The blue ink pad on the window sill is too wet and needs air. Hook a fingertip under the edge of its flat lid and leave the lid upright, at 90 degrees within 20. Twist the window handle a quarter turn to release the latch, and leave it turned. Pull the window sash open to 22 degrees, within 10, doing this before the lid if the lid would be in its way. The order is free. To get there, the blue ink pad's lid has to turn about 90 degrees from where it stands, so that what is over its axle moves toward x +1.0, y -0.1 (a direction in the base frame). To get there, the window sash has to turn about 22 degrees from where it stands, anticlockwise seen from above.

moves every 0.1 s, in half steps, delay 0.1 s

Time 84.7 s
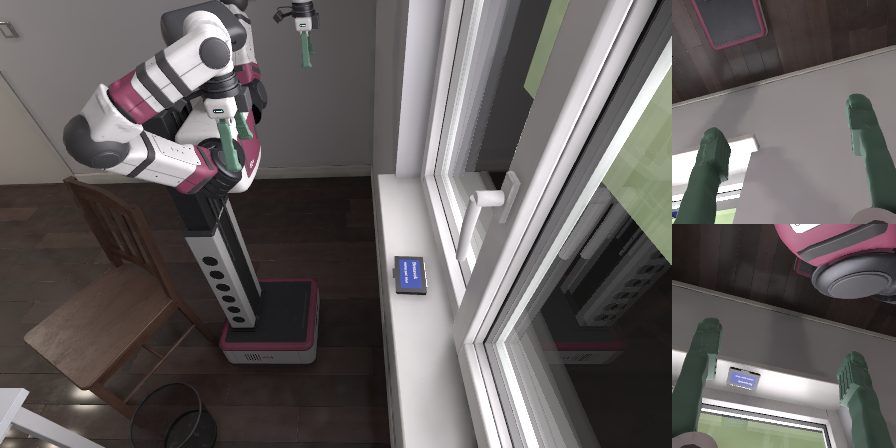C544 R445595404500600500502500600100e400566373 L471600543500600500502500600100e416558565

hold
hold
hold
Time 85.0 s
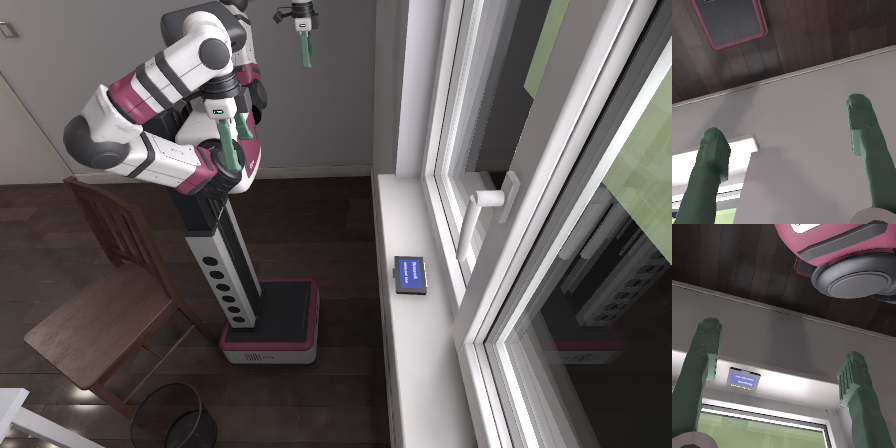C544 R445595404500600500502500600100e400566374 L470601543500600500502500600100e416559565

R502502501
R512506499503500499500
R529514496508502497500
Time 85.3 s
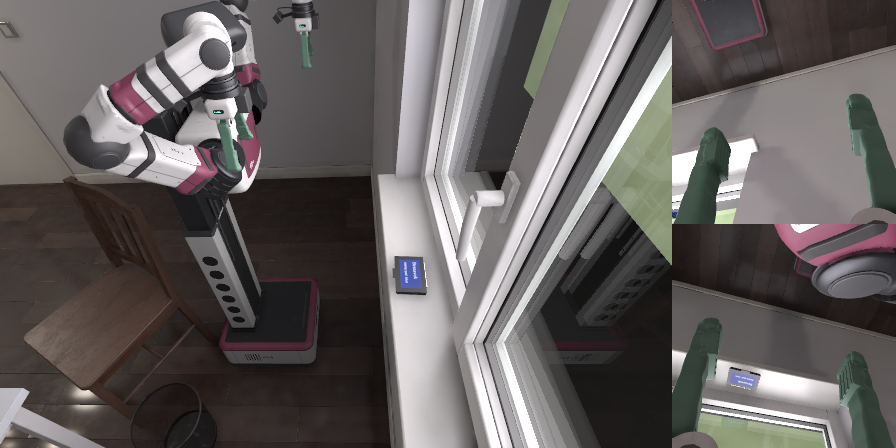C544 R445595405500600500502500600100e400566373 L471601543500600500502500600100e416559565

R551524492513506496500
R575538488519510494500 L503500499
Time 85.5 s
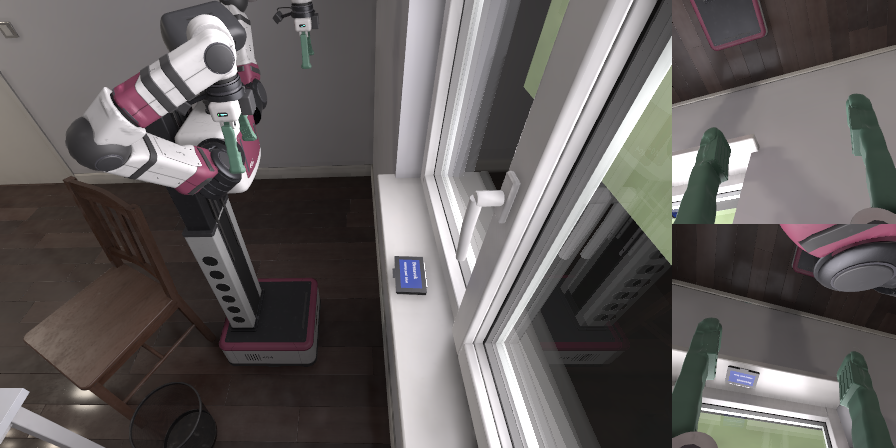C544 R448597404501600503503497600100e403567372 L470601543500600500502500600100e416559565

R591552487524512492500
R601566490530516490500
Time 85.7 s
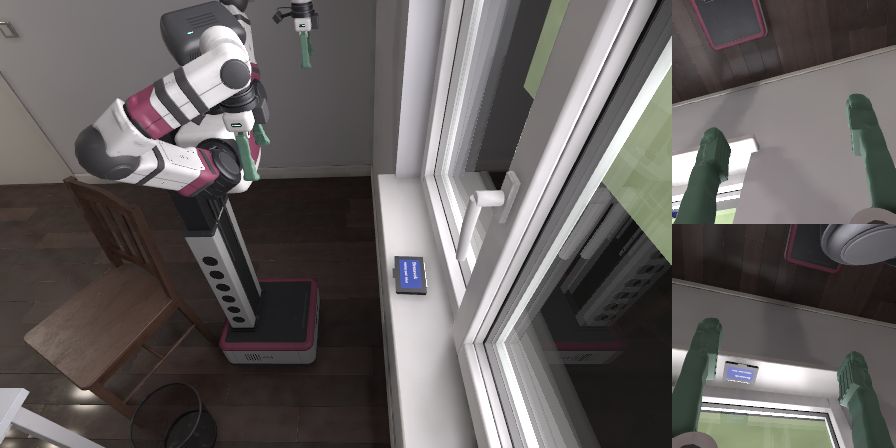C544 R456601403503599510506490599100e408569368 L470601543500600500502500600100e416559565

R607580491533522487500
R606590493536528487500
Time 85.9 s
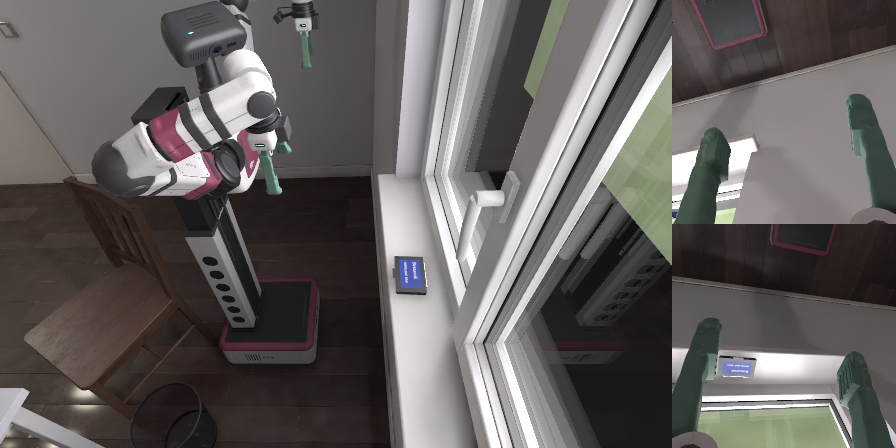C544 R467608402507598521511479597100e414575362 L471601543500600500502500600100e416559565

R602598493539532488500
R593602493538536490500
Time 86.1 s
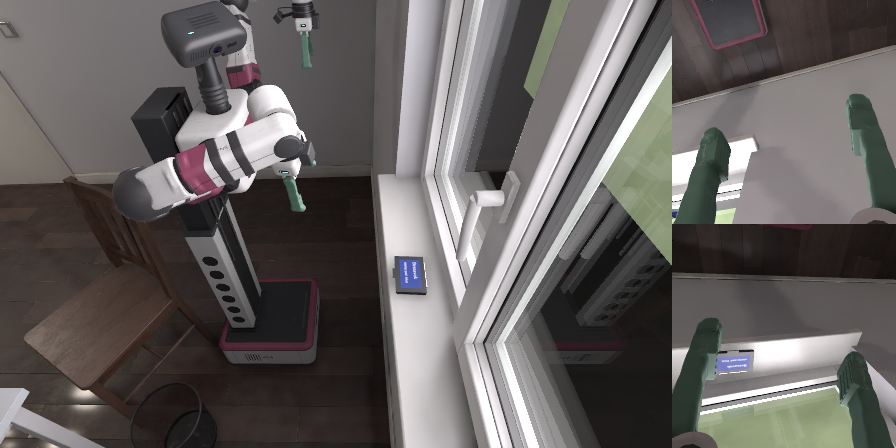C544 R479618401513593533520465591100e421584356 L471601543500600500502500600100e416559565

R580600491538538492500
R566596493535538493500
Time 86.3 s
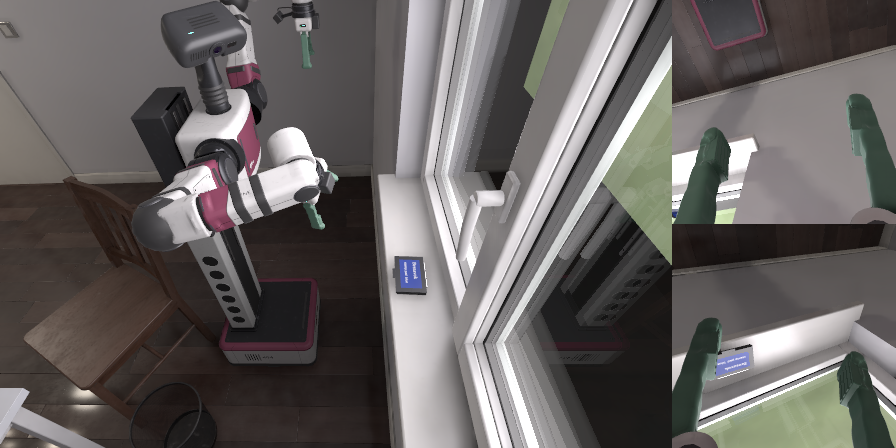C544 R489630400521587545530451582100e424595351 L471601543500600500502500600100e416559565

R551588492528536494500
R538574490522532496500
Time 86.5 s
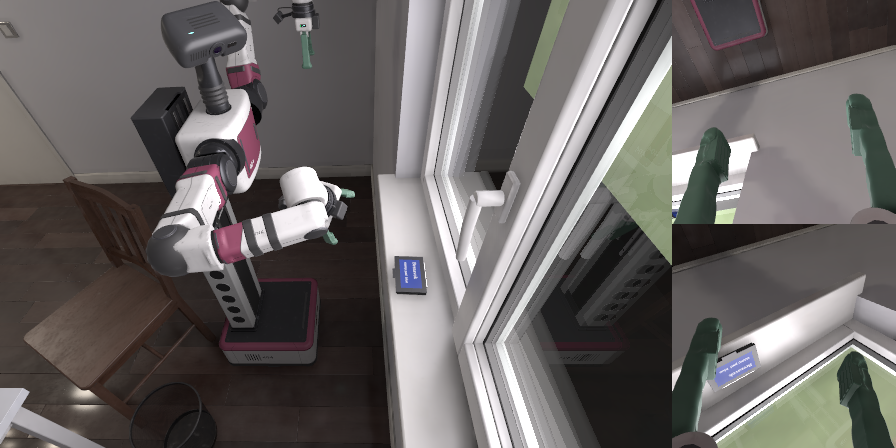C544 R496641399530580553540439569100e425608348 L471601543500600500502500600100e416559565

R527556491517526497500
R516540495512518499500
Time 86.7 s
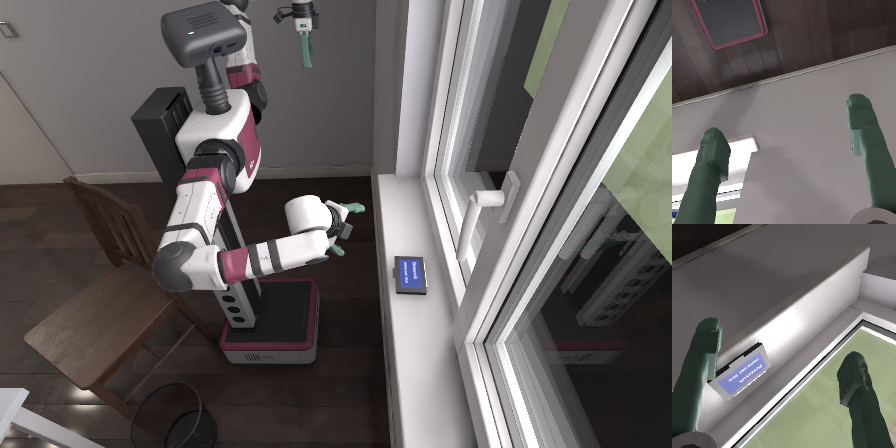C544 R500649398537574556547433558100e424617347 L471601543500600500502500600100e416559565

R506522496505510498500
hold
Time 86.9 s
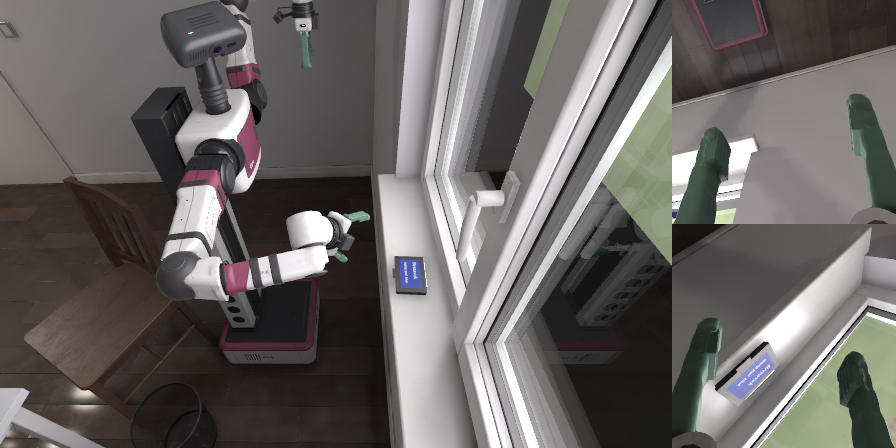C544 R502654397541571557551430551100e423622347 L471601543500600500502500600100e416559565

hold
hold
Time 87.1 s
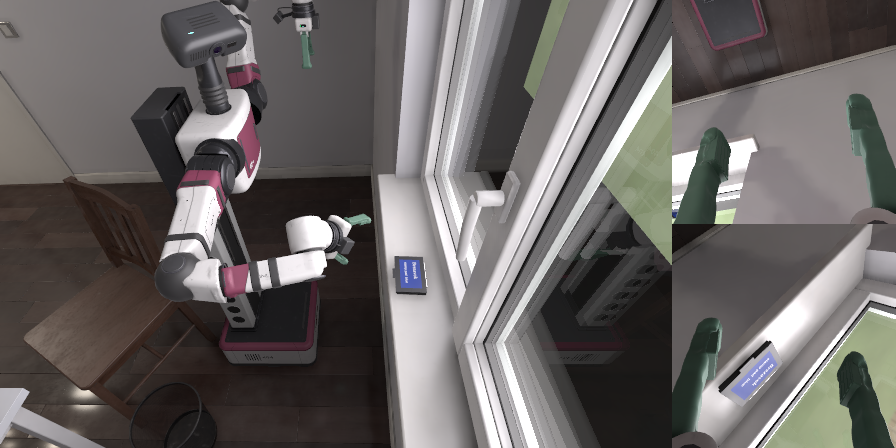C544 R502655397543570557551429549100e422621347 L471601543500600500502500600100e416559565

hold
R519516498504510491460
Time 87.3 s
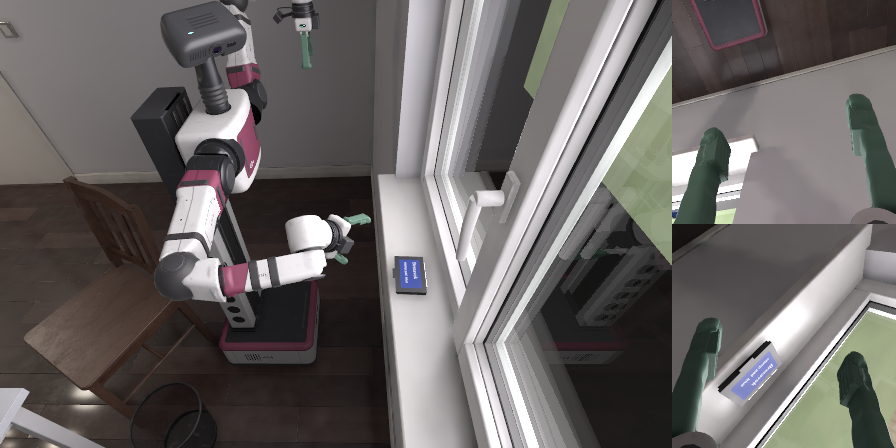C544 R502655397543571556551430549100e422621347 L471601543500600500502500600100e416559565

R537530494511520483460
R538534492513524479460
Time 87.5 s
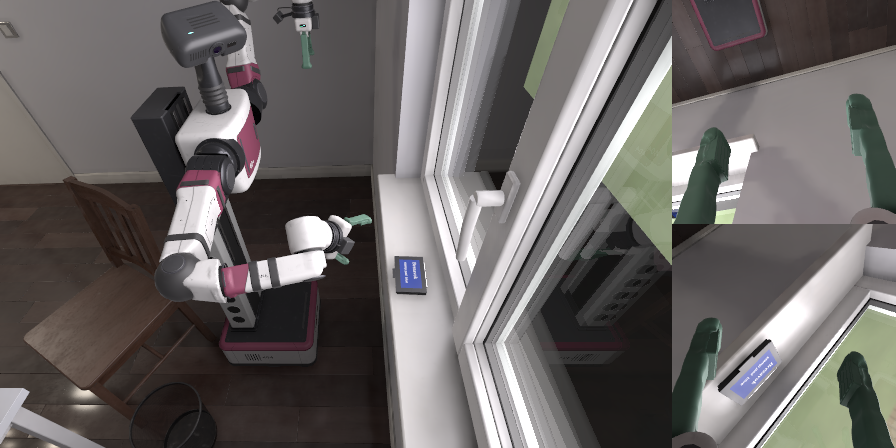C544 R504656397547569556550427547100e422624347 L471601543500600500502500600100e416559565

R533534492511526479500
R531532491511526479460
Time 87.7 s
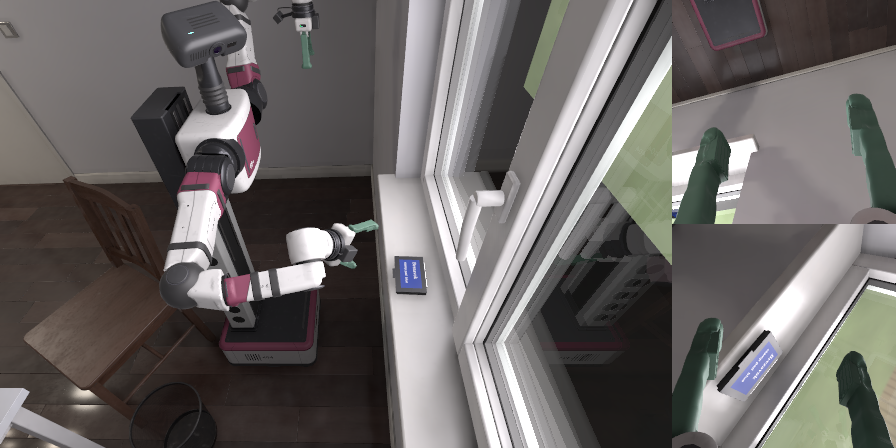C544 R508660396556562555548422539096e421631348 L471601543500600500502500600100e416559565

R528528489511526479460
R525526490509524478460
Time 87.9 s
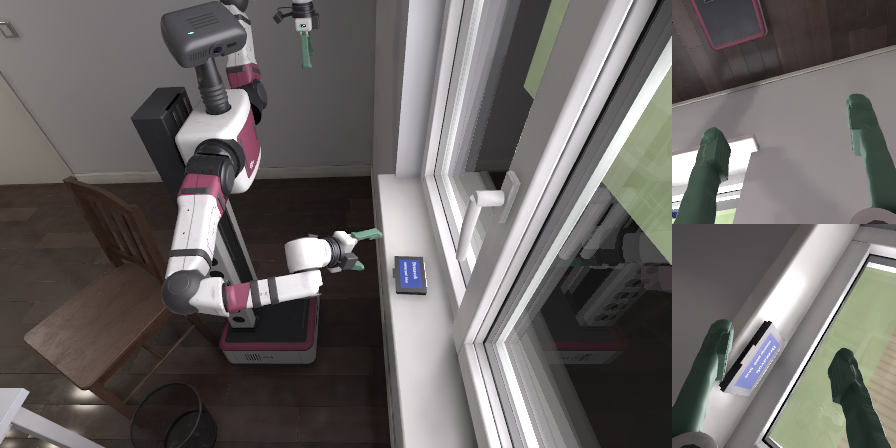C544 R512664395567554551545416531079e419637349 L471601543500600500502500600100e416559565

R524524492509524478466
R523526489510524480500
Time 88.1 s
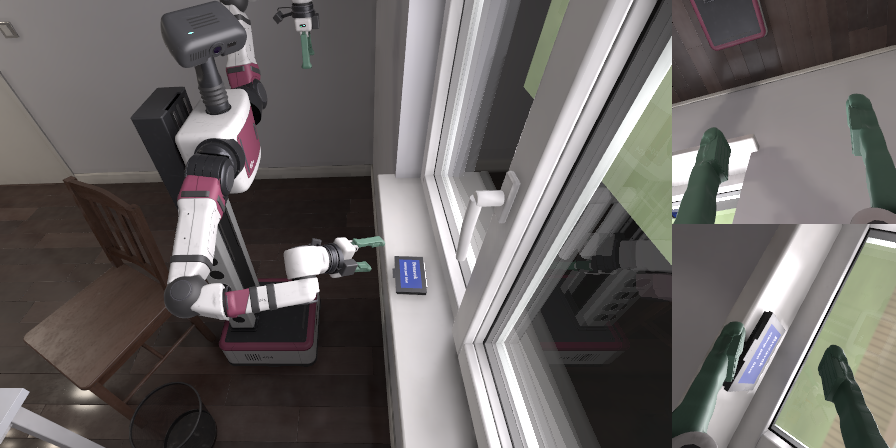C544 R515666394575546546540411523061e416644351 L471601543500600500502500600100e416559565

R521526488509524482500
R513516493505516489500
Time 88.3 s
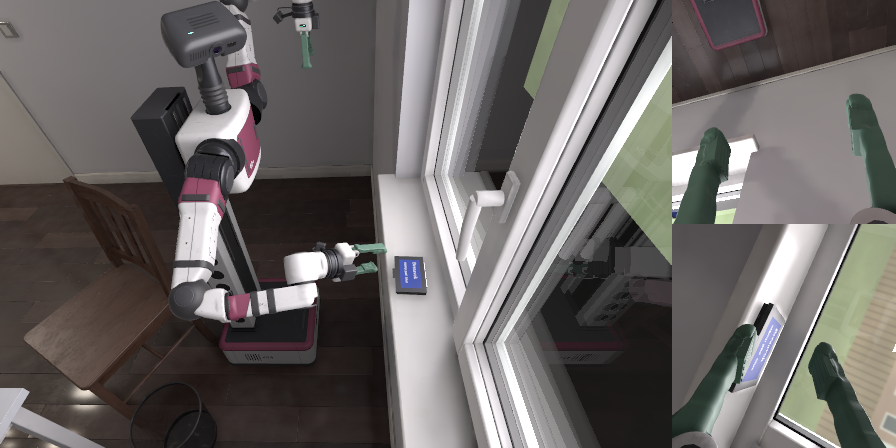C544 R518669393583538541535408516043e415651355 L471601543500600500502500600100e416559565

R504504497
hold
